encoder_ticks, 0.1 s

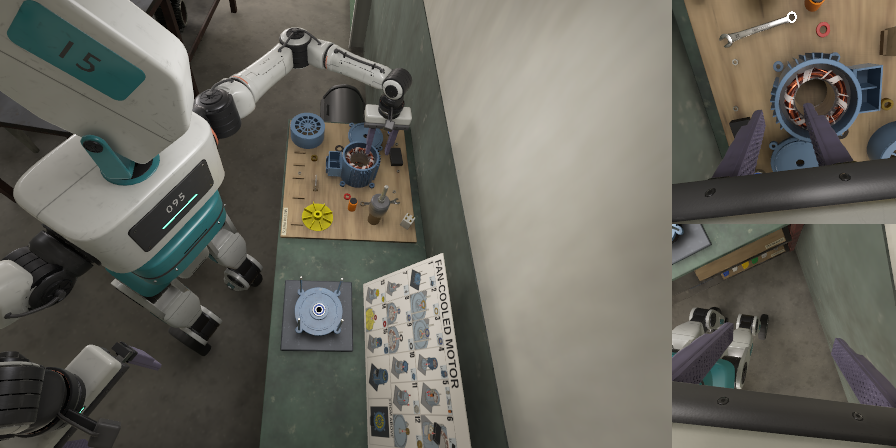R joints -4 122 35 116 -47 99 -139, 309 -315 357, 0 0 -100, 0 -100 0, 128. L joints 100 91 -95 92 90 -94 -59, 363 569 147, 0 0 -100, -86 -51 0, 51. Torso joints 376. Base. Camera 556 -174 1019, -17 44 -88, 85 51 9
2008,3440,2450,3367,1511,3176,468,128,3183,3087,967,3092,3071,973,1382,51,376,0,0,2048

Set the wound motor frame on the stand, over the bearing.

2007,3440,2450,3367,1511,3176,468,128,3166,3088,957,3094,3070,1000,1381,51,376,0,0,2048
